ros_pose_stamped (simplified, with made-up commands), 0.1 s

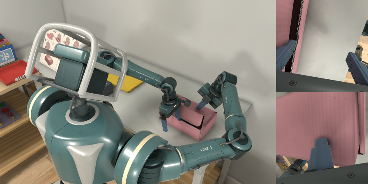R 563 -170 141, -4 45 -89, -10 -89 -45, 0. L 450 -88 78, -1 -15 -99, -100 6 0, 96. Base. Camera -295 -470 882, 63 49 -60, 60 -80 -2
right_pose: {position: {x: 0.5627, y: -0.1701, z: 0.1410}, orientation: {x: -0.972, y: 0.043, z: 0.032, w: 0.230}}
right_gripper: {position: 0.0000}
left_pose: {position: {x: 0.4505, y: -0.0883, z: 0.0776}, orientation: {x: 0.683, y: -0.726, z: 0.050, w: 0.054}}
left_gripper: {position: 0.0960}
base: {forward: 0.0000, left: 0.0000, turn_left: 0.000}

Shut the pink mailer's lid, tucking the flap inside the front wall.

right_pose: {position: {x: 0.5572, y: -0.1700, z: 0.1311}, orientation: {x: -0.972, y: 0.042, z: 0.034, w: 0.230}}
right_gripper: {position: 0.0005}
left_pose: {position: {x: 0.4510, y: -0.0882, z: 0.0791}, orientation: {x: 0.683, y: -0.726, z: 0.049, w: 0.056}}
base: {forward: 0.0000, left: -0.0001, turn_left: 0.000}
